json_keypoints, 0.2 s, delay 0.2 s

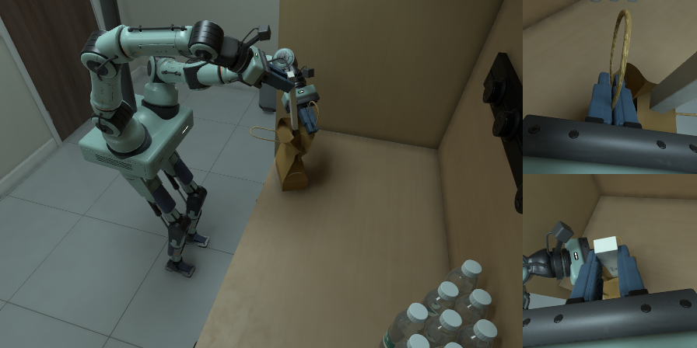R 554 -192 369, 72 42 -56, 44 -89 -11, 22. L 626 -140 207, 54 -64 -54, -80 -60 -8, 6. Camera 725 -972 801, -21 70 -68, 96 29 0
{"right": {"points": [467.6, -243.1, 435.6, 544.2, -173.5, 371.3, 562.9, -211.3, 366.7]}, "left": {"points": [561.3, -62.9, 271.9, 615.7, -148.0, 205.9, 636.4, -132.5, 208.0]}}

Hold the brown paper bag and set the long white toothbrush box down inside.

{"right": {"points": [477.0, -241.8, 429.6, 549.1, -171.3, 361.9, 566.7, -203.6, 357.3]}, "left": {"points": [557.0, -65.6, 282.9, 611.9, -150.2, 217.0, 628.5, -138.9, 219.5]}}
